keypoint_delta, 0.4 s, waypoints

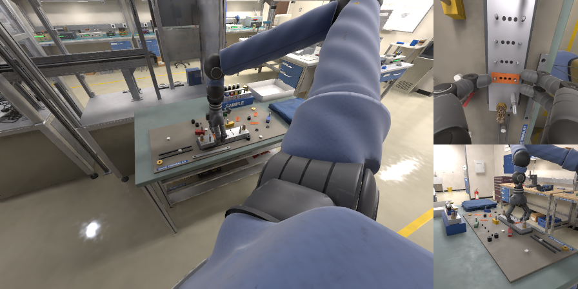R -7 538 619, 0 100 0, 38 1 -93, 52, tips 0 -38 163, 15 37 163, -15 37 163. Base. Head -48 44. Camera 585, 0 70 72, 100 0 0

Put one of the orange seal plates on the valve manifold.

R500503501499500503502499494t500497499i500500500m500500500 B500500500 E500500
